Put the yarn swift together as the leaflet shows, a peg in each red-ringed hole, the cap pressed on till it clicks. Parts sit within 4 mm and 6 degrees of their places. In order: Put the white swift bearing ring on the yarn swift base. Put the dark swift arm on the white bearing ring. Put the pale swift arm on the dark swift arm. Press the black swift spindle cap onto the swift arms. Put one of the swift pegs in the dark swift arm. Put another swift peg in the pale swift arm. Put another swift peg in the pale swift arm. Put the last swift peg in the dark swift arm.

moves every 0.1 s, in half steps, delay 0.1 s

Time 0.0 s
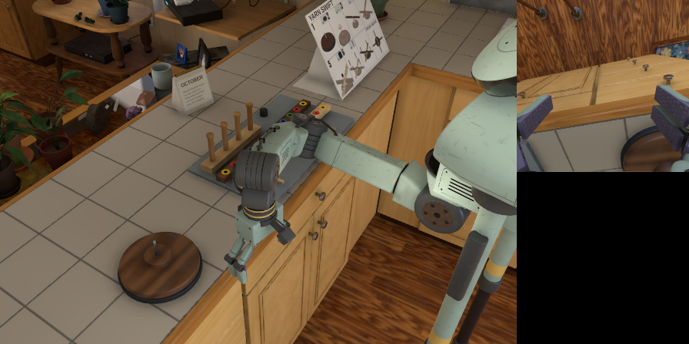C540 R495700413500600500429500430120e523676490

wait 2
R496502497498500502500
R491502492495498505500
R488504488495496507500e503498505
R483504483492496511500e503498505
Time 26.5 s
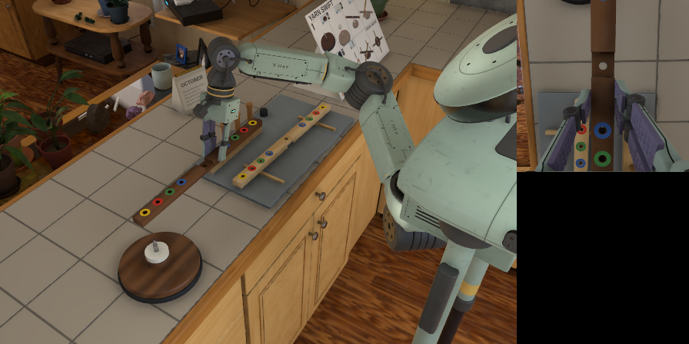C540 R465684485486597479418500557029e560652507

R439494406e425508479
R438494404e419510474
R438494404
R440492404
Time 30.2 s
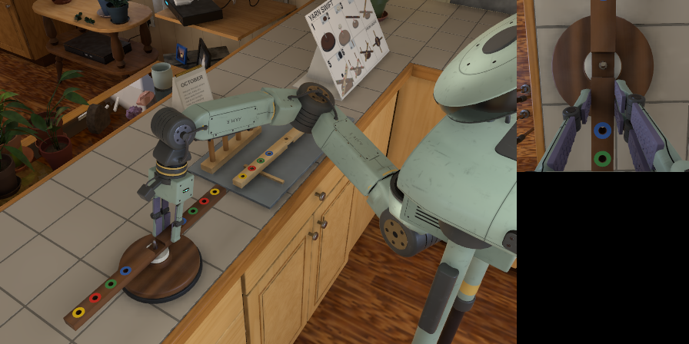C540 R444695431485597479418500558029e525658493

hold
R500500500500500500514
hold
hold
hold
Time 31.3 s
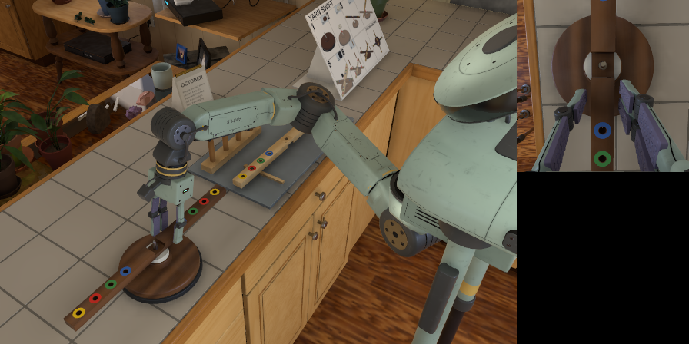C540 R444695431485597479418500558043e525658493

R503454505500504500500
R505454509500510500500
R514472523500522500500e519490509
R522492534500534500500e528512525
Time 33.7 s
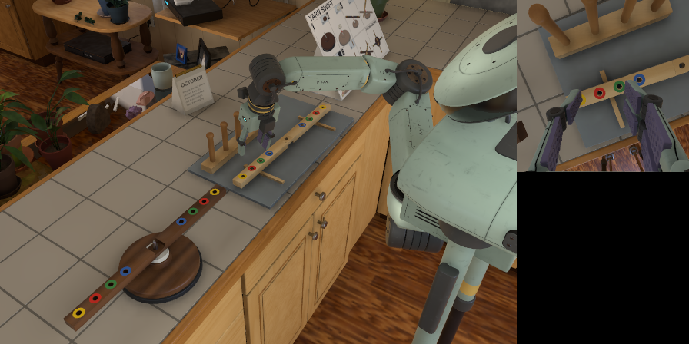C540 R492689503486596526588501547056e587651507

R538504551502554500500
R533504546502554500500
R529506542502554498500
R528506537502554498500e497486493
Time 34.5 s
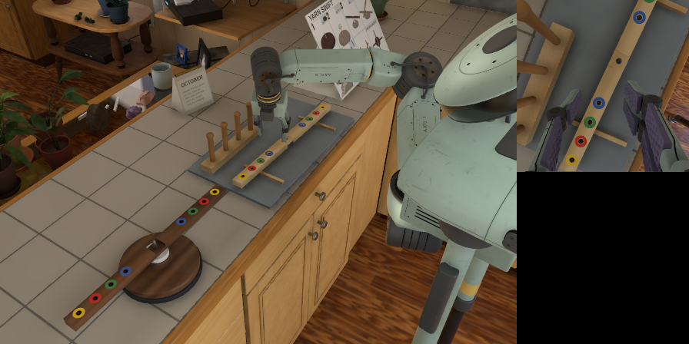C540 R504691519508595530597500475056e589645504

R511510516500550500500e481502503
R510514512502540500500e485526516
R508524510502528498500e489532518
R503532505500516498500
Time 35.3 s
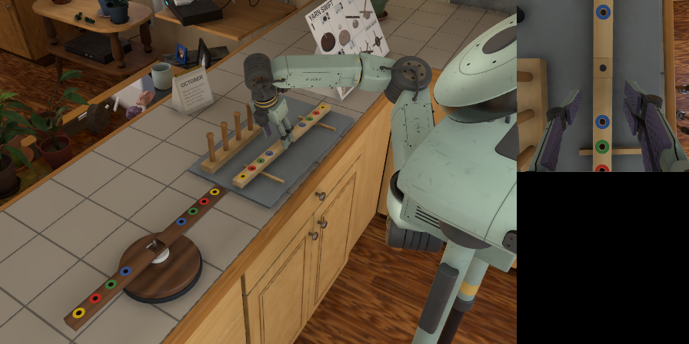C540 R506699523519595526580500440057e585649506

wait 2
R500500500
R500502500
R500508502
R500516502
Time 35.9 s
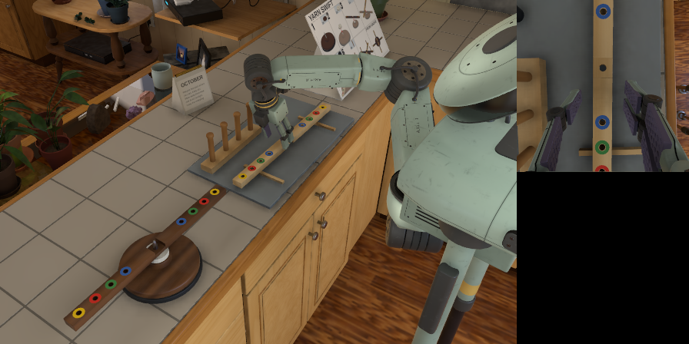C540 R506699523519595526580500440056e585649506

R500530502
R500540500
R500536500
R500524500
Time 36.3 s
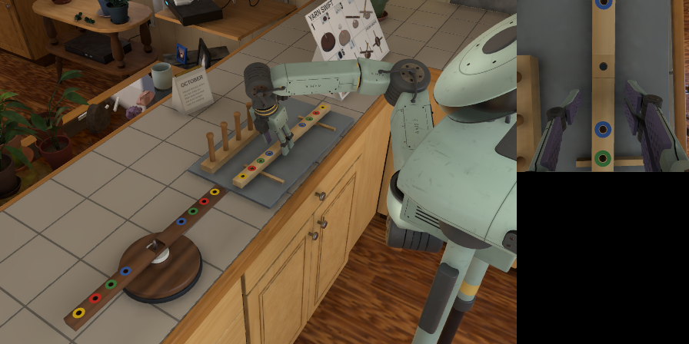C540 R506706523519595526580500440057e585651507

hold
hold
R500500500
R500500500500500500460
R500500500500500500460
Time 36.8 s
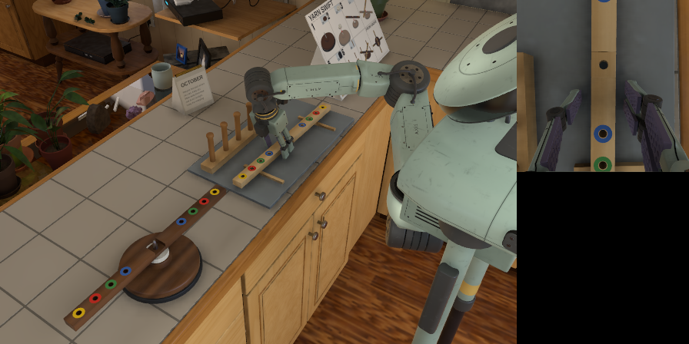C540 R506708523519595526580500440056e585653508

R500500500500500500460
R500500500500500500460
R500500500500500500460
R500500500500500500465
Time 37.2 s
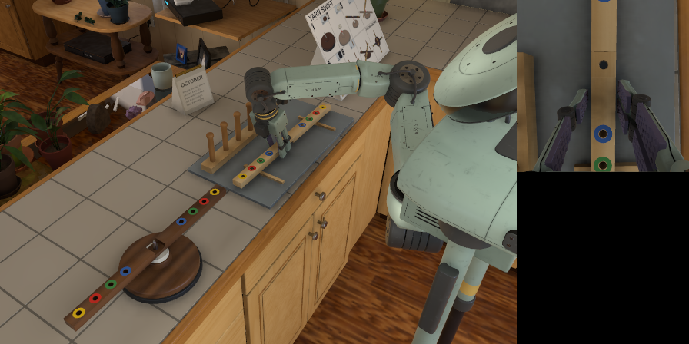C540 R506708523519595526580500440034e585653508

hold
hold
hold
hold
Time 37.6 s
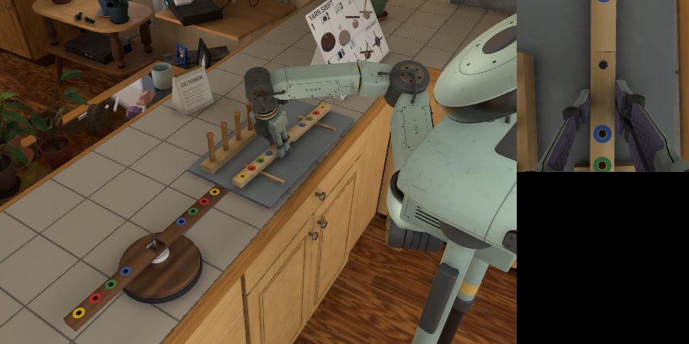C540 R506708523519595526580500440029e585653508

hold
hold
R500484500
R500468498
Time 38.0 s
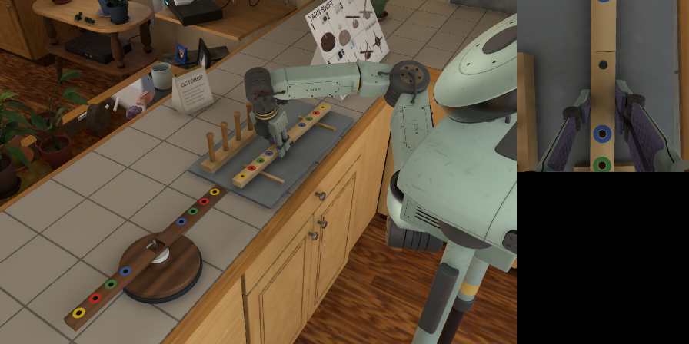C540 R506708523519595526580500440029e585653508

R496450489500496500500
R488438478500490500500
R475434457500480500500
R464440437500470498500
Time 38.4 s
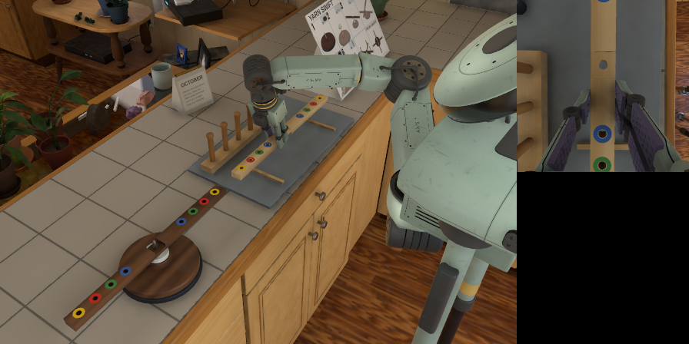C540 R505696520517595526583500444029e584648506

R459446424502464498500
R454446417500462500500e461478489
R454448415500460500500e457482490
R452454412500458500500
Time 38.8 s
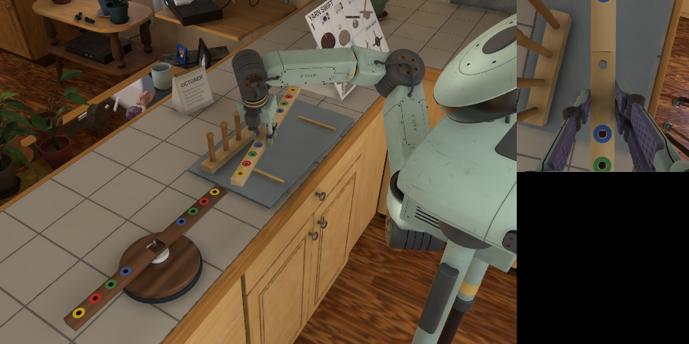C540 R496685504510595531595500468029e578642503

R450460412500458500500
R451466410500460500500
R449474406500456500500
R449484406500456500500
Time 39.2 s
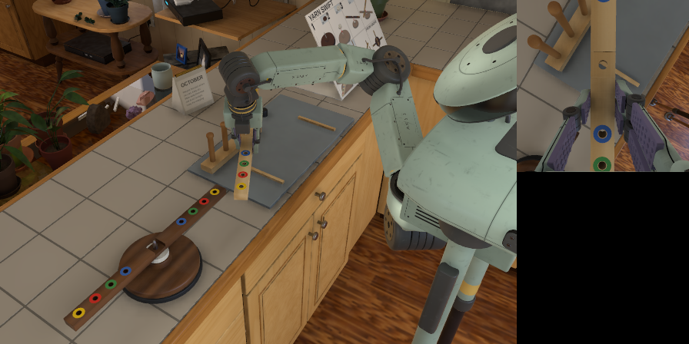C540 R486677485500595533600500498029e568638500

R447492406500456500500e437500487
R447500406500456500500e431510488
R447506406498456500500e418530494
R448508404498456502500e417532489
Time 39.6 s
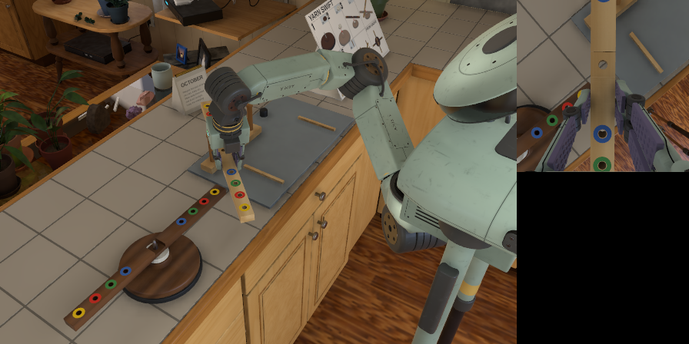C540 R475676465490595531595499531029e554638497

R446512403500456502500e422520480
R449514406500456502500
R450516404500454500500
R449520406500456500500
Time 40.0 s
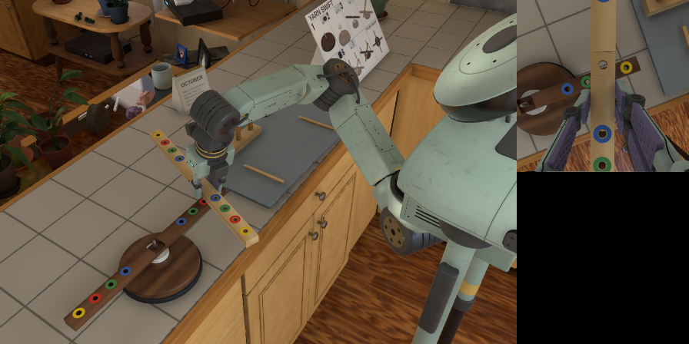C540 R464678444481595526580500560029e538642493

R450520412500460502500
R454522417500464502500
R464522437500476502500
R475522459500488502500
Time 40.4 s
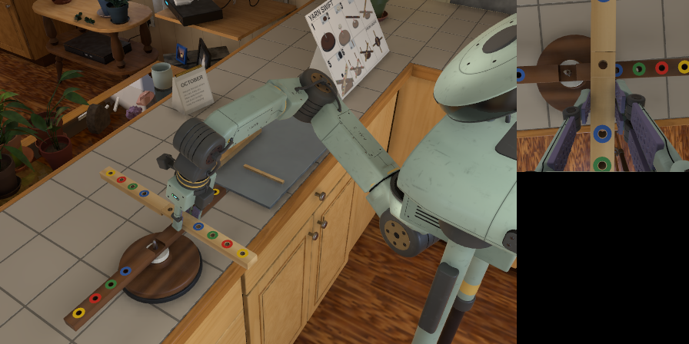C540 R454683426475595520560499580029e524644485

R485516479
R493508491e490512498
Re496510501
R500500500
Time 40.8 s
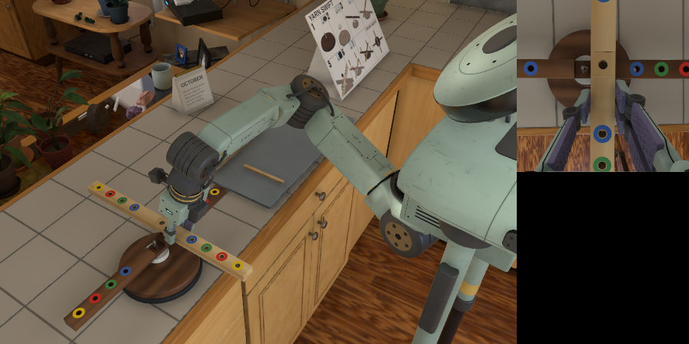C540 R451686422474595519558500582029e520646482

R500500500500500500500
hold
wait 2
R492498486
R482498475
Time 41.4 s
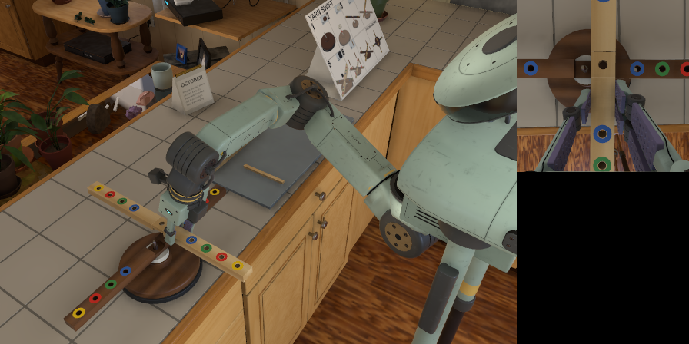C540 R451686422474595518558500582029e519647482

R477506470
R480514474
R488524486
R497530495
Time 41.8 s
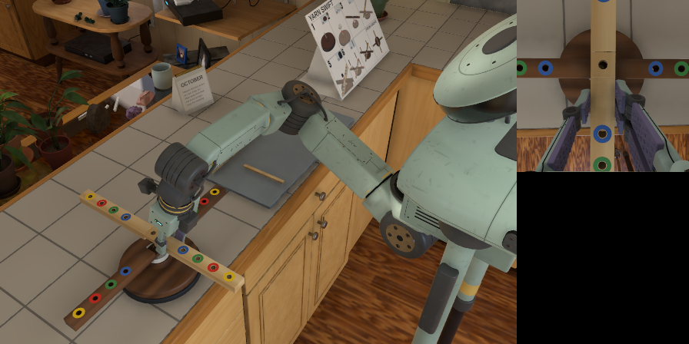C540 R447688416474595519558500582029e515647477

R500530500
R500524500
R500518500
R500512500
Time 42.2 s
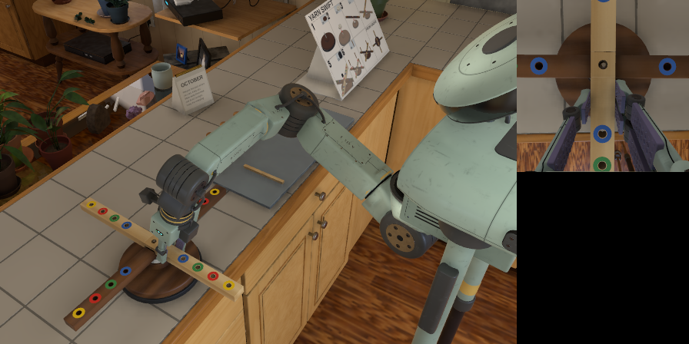C540 R446694415474595518558500582029e514649477

hold
hold
R502500500
R502494502
R502492502
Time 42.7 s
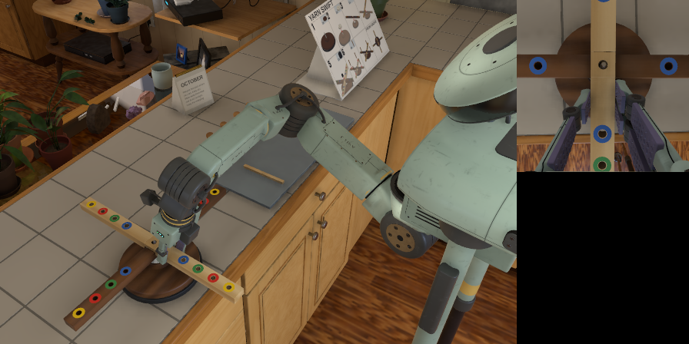C540 R446694415473594519558500582029e514649477

hold
R500498500
R500504500
R500508500
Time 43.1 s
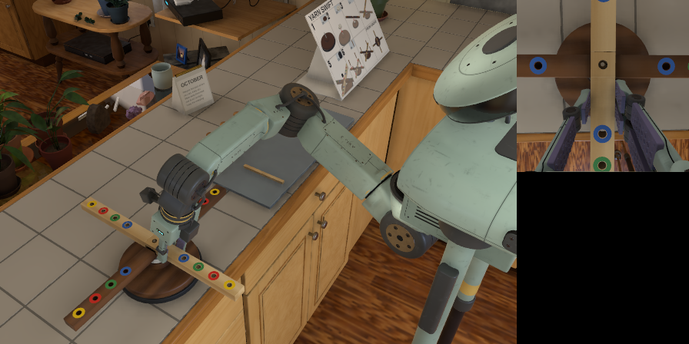C540 R447694416474595518558500582029e514649478

R500508500
R500506500
hold
hold
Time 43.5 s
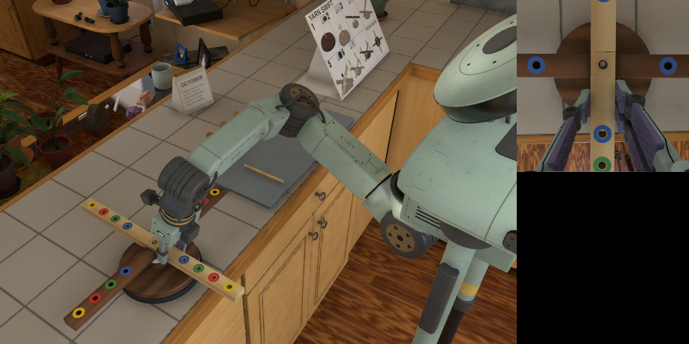C540 R447695416473594519558500582029e514649478

R498498500
R498492500
R498490500
hold
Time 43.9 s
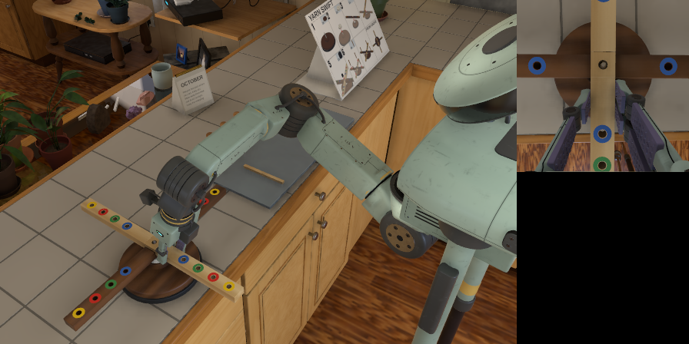C540 R446694416474595518558500582029e514649477

R500500498
R500504498
R500508500
R500508500
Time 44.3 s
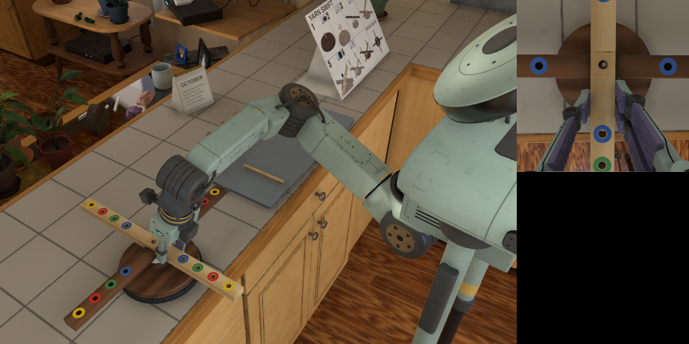C540 R446694415474595519558500582029e514649477

hold
R500506500
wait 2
R502500502
R502494502
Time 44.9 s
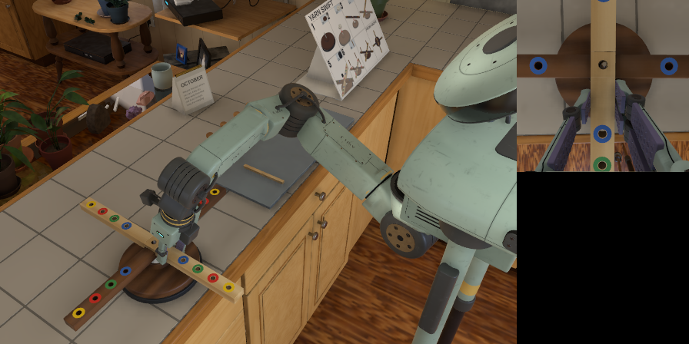C540 R446694415473594519558500582029e514649477

R502492502
hold
R500498500
R500504500
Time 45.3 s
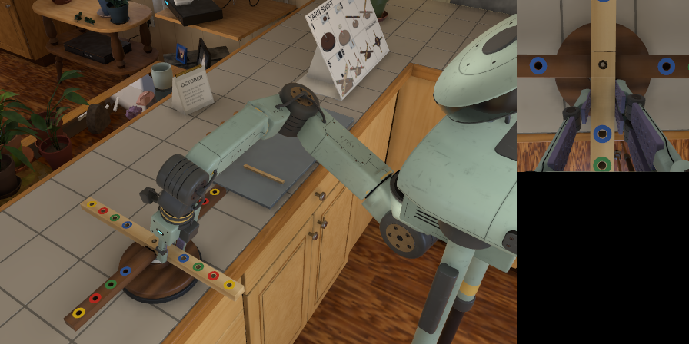C540 R447693416474595518558500582029e514649477

R500508500
R500510500
hold
hold
